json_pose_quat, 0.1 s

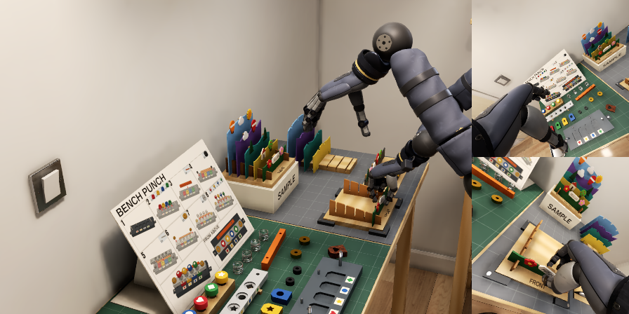R 393 67 54, 3 0 -100, 100 -8 3, 7, tips 15 31 124, 15 63 126, 6 43 73, -10 41 64, -22 40 57. L 404 459 432, 0 0 -100, -100 0 0, 96, tips 15 12 123, 21 -106 124, 4 -106 125, -13 -107 122, -28 -104 102. Base. Camera 50 1599 929, 42 -80 -43, -89 -45 -4
{"right": {"position": [0.393, 0.067, 0.054], "rotation": [0.009, 0.736, 0.677, 0.010], "gripper": 0.007, "thumb": [0.015, 0.031, 0.124], "index": [0.015, 0.063, 0.126], "middle": [0.006, 0.043, 0.073], "ring": [-0.010, 0.041, 0.064], "little": [-0.022, 0.040, 0.057]}, "left": {"position": [0.404, 0.459, 0.432], "rotation": [0.000, 0.707, -0.707, 0.000], "gripper": 0.096, "thumb": [0.015, 0.012, 0.123], "index": [0.021, -0.106, 0.124], "middle": [0.004, -0.106, 0.125], "ring": [-0.013, -0.107, 0.122], "little": [-0.028, -0.104, 0.102]}, "base": [0.000, 0.000, 0.000]}

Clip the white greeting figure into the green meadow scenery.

{"right": {"position": [0.392, 0.067, 0.059], "middle": [0.006, 0.043, 0.074], "ring": [-0.010, 0.041, 0.065], "little": [-0.022, 0.040, 0.058]}}
